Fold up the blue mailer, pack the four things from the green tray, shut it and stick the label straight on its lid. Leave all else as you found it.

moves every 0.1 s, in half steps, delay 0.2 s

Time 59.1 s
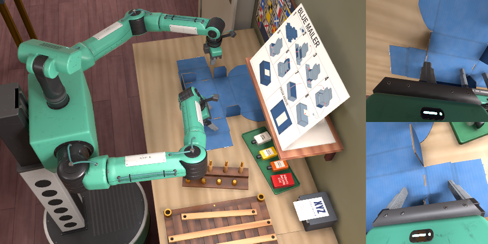C555 R527875522551586509520499402110e500805426 L530851581499600499520500402000e442810609

L572534517
L537548511
L503558507
L489558506
L489550504
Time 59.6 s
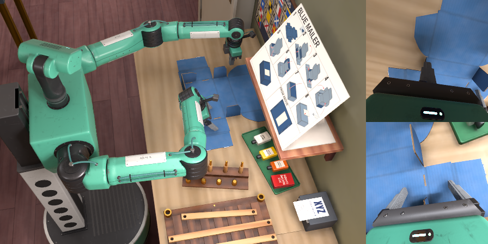C555 R527875522551586510520499402110e500805426 L550858586499600500520500402000e457809589

L494530499
hold
hold
hold
hold
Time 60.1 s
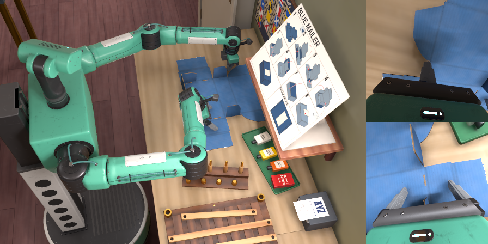C555 R527875522551586510520499402110e500805426 L548868586500600500520500402000e455815592

hold
L500500502
L500502502
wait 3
L494496499
L486490496
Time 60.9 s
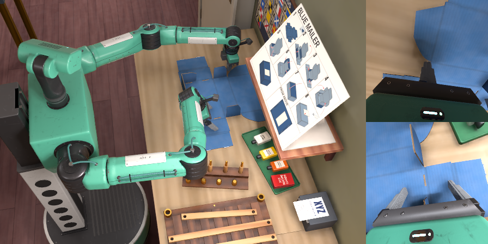C555 R527875522551586510520499402110e500805426 L548869587500600500520500402000e455815592

L479482495e487488522
L473474492e480488527
L467472491
L465472489500500498500
L466474487501500492500
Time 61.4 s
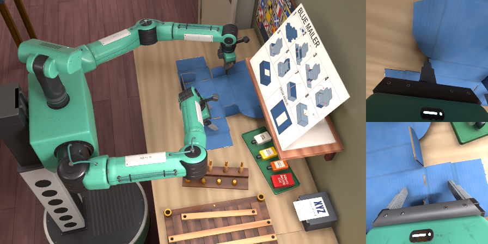C555 R527875522551586510521499402110e500805426 L544864586501600500520500402000e451814597

L463476489502500486500
L459480488502500484500
L457486488504500484500
L458494486504500484500
L456502485502500484500
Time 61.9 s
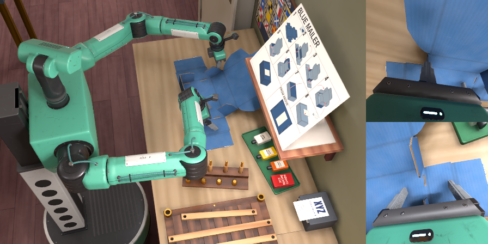C555 R527875522551586511522499402110e500805426 L534858583513599503520500402000e440814610

L456510485502500484500e450506537
L455516487504502484500
L459524488504502486500
L465528489502500486500
L477524491501500490500
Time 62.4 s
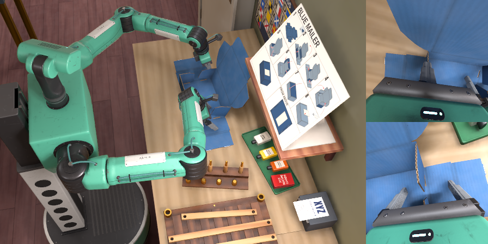C555 R527875522551586511522499402110e500805426 L522858580529595506520500402000e426815621

R503526496 L487518494
R505510495503504492500 L494512497502500500500
R507492495504504486460
R505490497504502488460
R500494498503502492460
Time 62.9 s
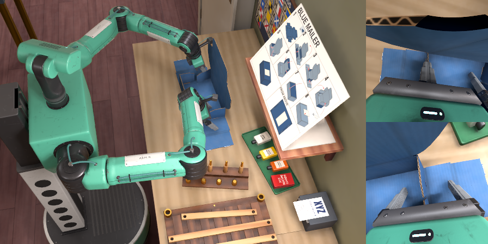C555 R527875522553584511521499402110e500805426 L517861579536593507520500402000e419818625

R498498498503500496460 L498510498500500500500
R500500498500500498460
R500502498500500500460
R500502498500500500477
hold
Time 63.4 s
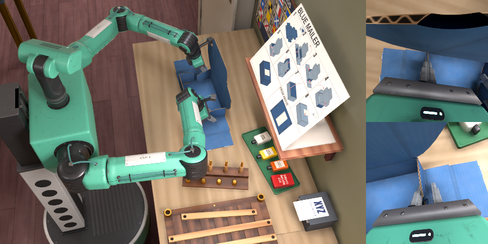C555 R528874522556582511520500402013e500804425 L517861579536593507520500402000e419818625

hold
hold
L490484501492500503500
L475462508479502505500
L454464540471504508500
R498504498 L439484572464504509500
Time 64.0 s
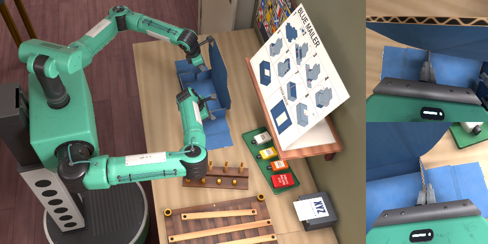C555 R528873522556582512521500402002e500803425 L516859579534594502520495402000e418817625

L440504590460504508500
L449518598460504508500
L463526600462502509500e450508513
L473532599462502509500e477510505
L482540582469502508500e492514499
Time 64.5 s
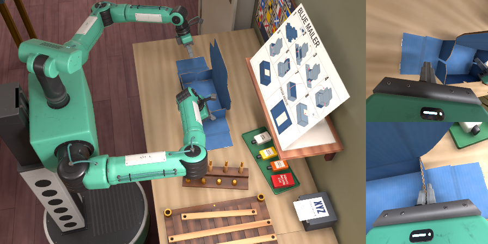C555 R528873522556582511520499402002e500803425 L502858601526591469518463409000e397818633

L487546561477502505500e507522495
R500504498506500501500 L494548527490502503500e511524494
R500504498510500501500 L502544502e513520494
R499504496514500502500 L503524492e513512496
R499504496518500505500 L501506494500500500500e507504497
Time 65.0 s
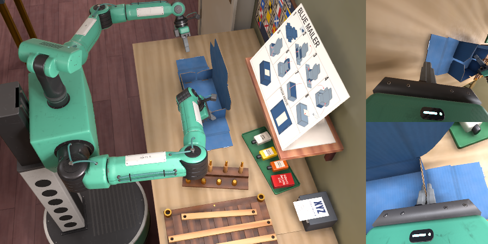C555 R528873522556582513520501402002e500803425 L499870618521583449519445418000e394822634

R499504496519500505500 L498498498e504500499
R499502496518500505500
R499502496512502504500
hold
R498502498502500500500
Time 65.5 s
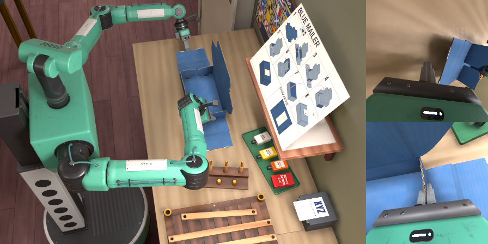C555 R528873521553581525520516403002e501807417 L499872618521583449519445419000e394823633

hold
hold
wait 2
L499496496
hold
hold
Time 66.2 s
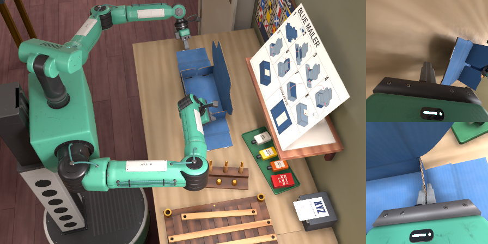C555 R528873521553581525520517403002e501807416 L499872618521583449519445418000e394823633

hold
L504502470
R498504500500500500500 L512500445
R500504500492500499500 L514478445500498498500
R500504500484500496500 L510454461499498496500
R498504502481500495500 L511454463497496493500
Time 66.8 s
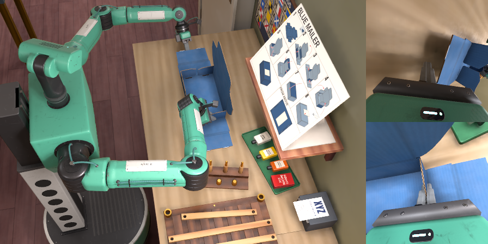C555 R528873521553581525520516403002e501807416 L500873612521583449519445419000e395824633

R498504502482500495500 L514464458497494492500
R498504500488500496500 L520474448498494488500
R498504500494500497500 L525478441498492486500
L527476437500488484500e502496500
L525474443502488484540
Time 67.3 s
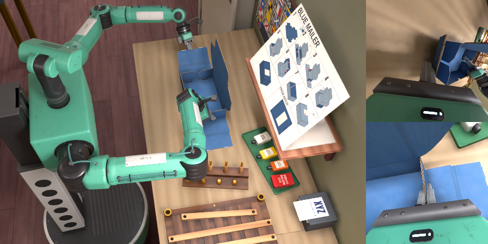C555 R528873522556582513520501402002e500804424 L504863600529581449519442420000e395822633

R498504498500500500500 L513482464504492488540
L506492485501498496540
L500498498498500500539
hold
L498496498
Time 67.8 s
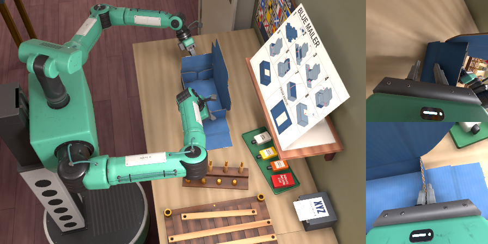C555 R528873521556582512519501402002e500804425 L509859589541578452519441421046e395822633

L501496494500498498500
L512498475503496494500
L519502454506492489500
L523504443510490487500
L523508441515492492500
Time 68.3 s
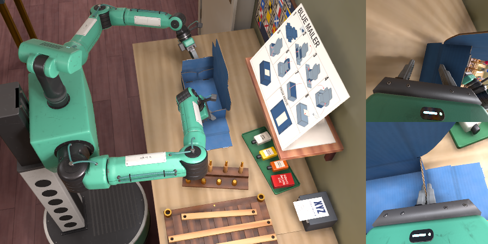C555 R528873522556582511519501402002e500804425 L510858588543577453519441421067e395822633

L519518442526496500500
L513530451539500508500
L508540473549500511500
L503546492553498510494
L501544510548498505500e543496482
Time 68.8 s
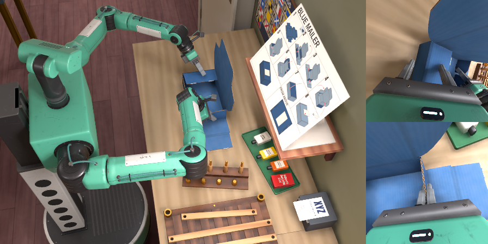C555 R528873521557582510518499402002e500803425 L515861575549582472520457412067e404822631

L499540522540498502500e528498488
L498534524531498498500e515504492
L499528520523498497500
L498514512514498500500
L497500504506500501460
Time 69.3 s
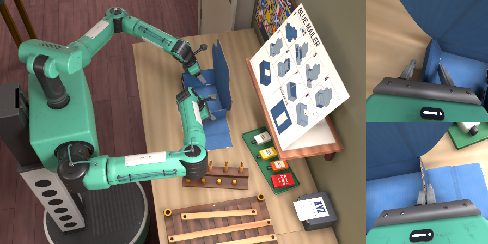C555 R528873521557582511519499402002e500803425 L516872577547588506523494403061e413822627

L498492500502500500460
L498490500500500500460
L500490500500500500474
L500492500
L500494502
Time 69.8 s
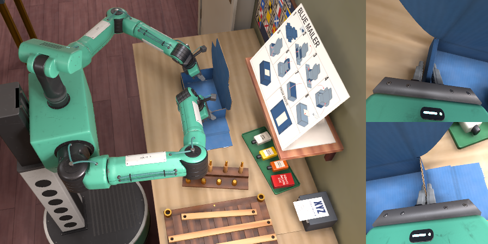C555 R528873522557582512520501402002e500803425 L516873579547588511523500403015e413822627

hold
hold
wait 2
L500510502498494500509
L500526502
L500534502
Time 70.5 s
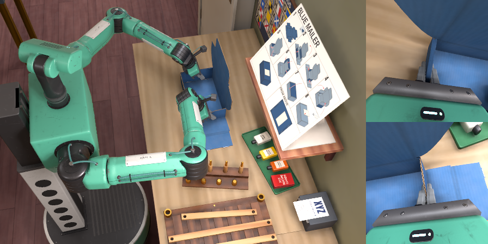C555 R528873522556582513521501402002e500803425 L516872579547588510520501402009e413822627

L500540502504496501500
L499550504504496503509
L497556504
hold
L501544504
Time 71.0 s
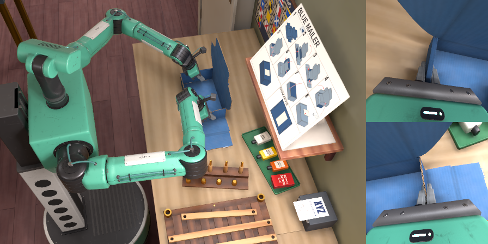C555 R528873522557582511520499402002e500803426 L516875578547588509521498402011e413823627

L503526505
L503508505
L504504503505496495500
L504504503
hold
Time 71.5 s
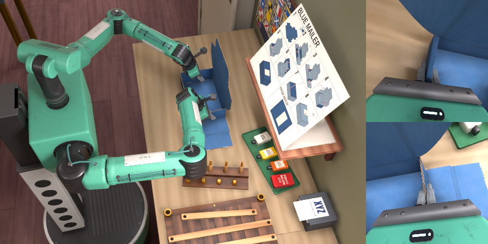C555 R528873522557582511520500402002e500804426 L515876578545589509521499402011e414824626

hold
L502504502
hold
L502516502
L502530502e505506497
L501546504
L501560504
L501562504
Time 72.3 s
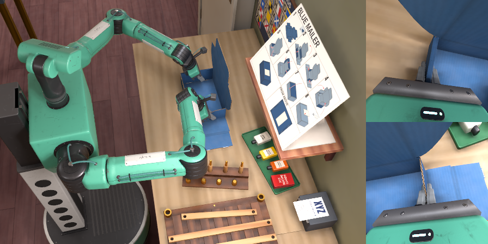C555 R528873522557582511520499402002e500803426 L515876578546588509521498402011e413823627

L501556504
L501532504
L503508505
L503502505
hold
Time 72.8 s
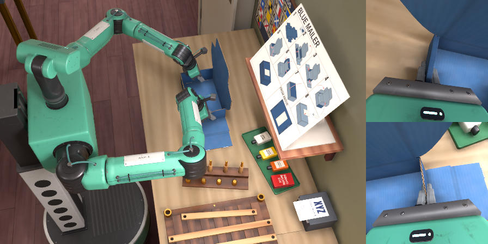C555 R528873522557582511520499402002e500804426 L515876578545589508521498402011e414823626

hold
hold
L510498503505500495500
L518492503505502495500
L516492504505502495500
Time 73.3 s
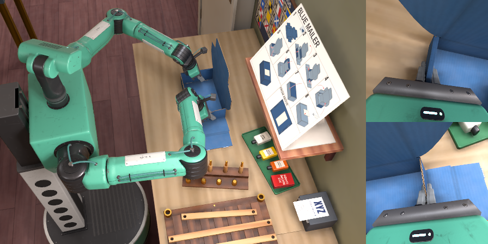C555 R528873522557582511520499402002e500803426 L515876578546589508521499402011e413823627

L506496503
L502510502
L502524502
L502534502
L502544502
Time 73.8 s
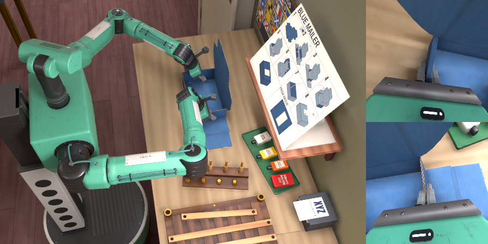C555 R528873522557582510518499402002e500803426 L518875579547588508518499402010e414823626

L500552502
L501556504
hold
L501554504
hold
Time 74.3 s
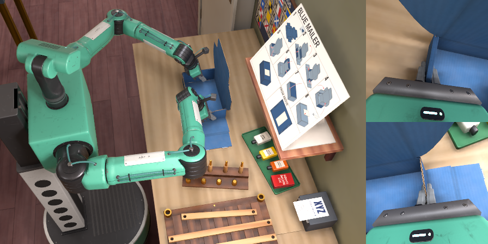C555 R528873521557582510518499402002e500804426 L518876578546588507518499402011e414824626

hold
L503552505505496495490
hold
hold
hold
hold
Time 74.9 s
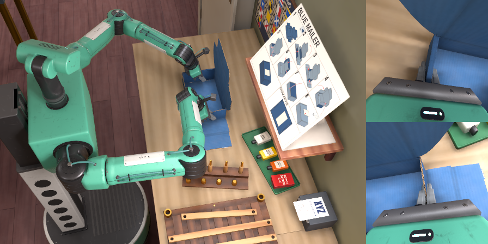C555 R528873521557582510518499402002e500804426 L517876578545589507518499402010e415824626

L503550505505496493497
hold
hold
L504550503503496492508
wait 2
L503556505503496492509
L503560505
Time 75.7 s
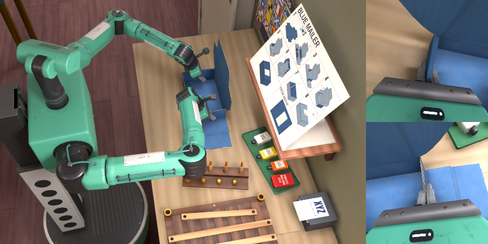C555 R528873521557582510518499402002e500804426 L517876578545589507518499402010e415824626

hold
L505560505
hold
hold
R502502500500500500500
hold
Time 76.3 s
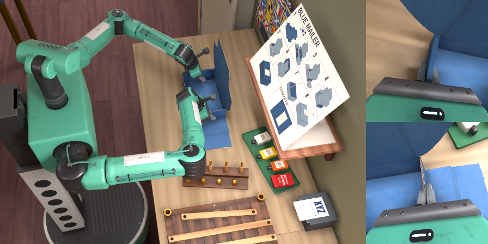C555 R528873521557582510518499402002e500804426 L517877578545589507518499402010e415824626

hold
hold
R502502500500500500500
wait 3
R502502500500500500522
hold
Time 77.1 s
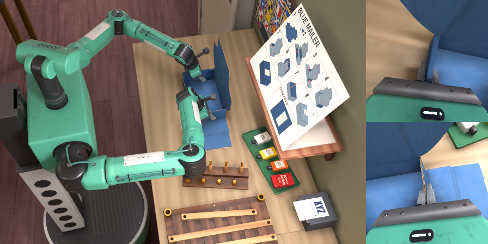C555 R528873521557582509518499402002e500804427 L517877578545589507518499402010e415824626

hold
R504502503
hold
hold
hold
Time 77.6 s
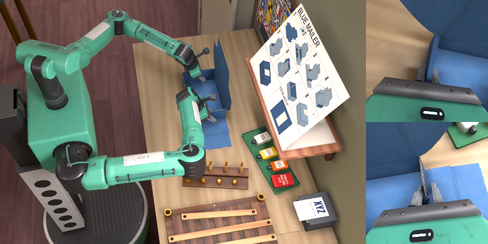C555 R528873521557581509518499402024e500804427 L517877578545589507518499402010e415824626

hold
hold
R505506505502496502500
R507506507502494502500
R506506503
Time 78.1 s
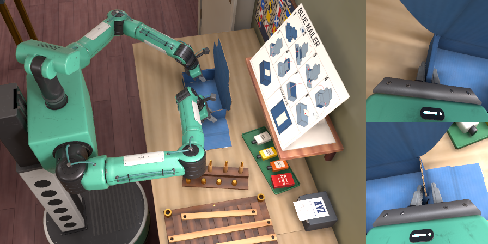C555 R528873521557581509518499402024e500804427 L517877578545589507518499402010e415824626

hold
hold
L502540502505500491500
L500524500505502491500
L498512498503504490500
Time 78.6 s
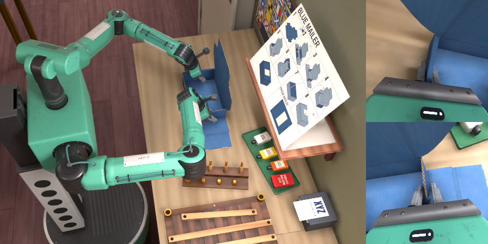C555 R528874522556582512520500402024e500804426 L517877578544589507518499402010e415824626

L500504498
L500504498
hold
hold
L498508498
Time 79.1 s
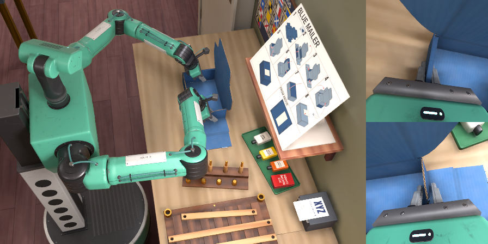C555 R529874522556582511520500402024e500804426 L517876578545589507516500401010e414824626

L498508498503500494490
hold
R496496499502500500500
R486474496509498509500
R475446492515496518500
